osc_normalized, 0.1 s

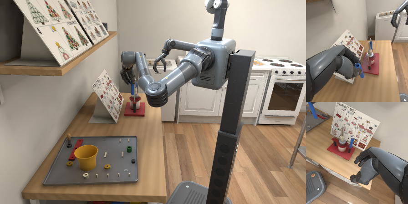R 514 -255 273, -32 13 -94, 83 51 -21, 40, tips 17 18 124, 26 75 125, 6 75 124, -15 75 121. L 502 168 302, -16 -33 -93, -91 41 1, 11, tips 17 -33 124, 25 -61 125, 6 -60 124, -13 -53 121. Base. Camera -257 1271 739, 44 -81 -40, -87 -49 3

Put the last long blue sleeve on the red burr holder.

[0.000, 0.000, 0.000, 0.000, 0.000, 0.000, 0.17, 0.000, 0.000, 0.000, 0.000, 0.000, 0.000, 0.000, 0.000, 0.000, 0.000, 0.000, 0.000, 0.072, -0.138, 0.050, 0.000, 0.000, 0.000, 1.00, 0.000, 0.000, 0.000, 0.000, 0.000, 0.000, 0.000, 0.000, 0.000, 0.000, 0.000, 0.000, 0.000, 0.000, 0.000]
